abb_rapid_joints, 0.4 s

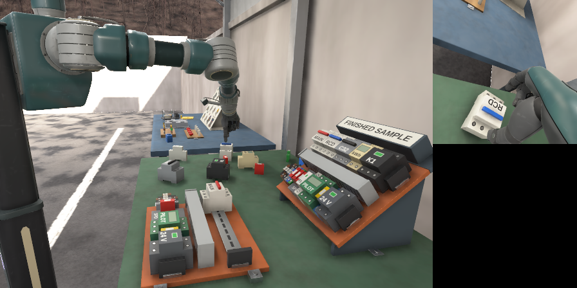R joints 88 26 -113 67 92 -30 9, 693 -56 102, 0 0 -100, 82 57 0, 51, tips 14 1 124, 15 92 125, 6 43 74, -10 40 66, -21 39 60. Torso joints 804. Base. Camera -191 -825 390, 70 66 -27, 69 -73 0
MoveAbsJ [87.5,26.4,-113.2,67.2,91.6,-29.8,9.3], vmax, fine, tool0;
g_MoveTo 51.2;
Set_thumb [14.4,1.4,124.1];
Set_index [14.7,92.0,125.5];
Set_middle [6.5,43.2,73.9];
Set_ring [-10.0,40.0,65.8];
Set_little [-21.0,39.0,59.9];
Set_torso [804.0];
Set_base [0.0,0.0,0.0];

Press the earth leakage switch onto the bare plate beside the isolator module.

MoveAbsJ [85.5,25.6,-113.0,65.5,91.0,-28.6,8.7], vmax, fine, tool0;
g_MoveTo 40.5;
Set_thumb [14.4,10.9,124.1];
Set_index [14.7,84.0,125.5];
Set_middle [6.5,43.0,74.2];
Set_ring [-10.0,40.0,65.7];
Set_little [-20.7,39.0,59.9];
Set_base [0.1,0.1,0.0];
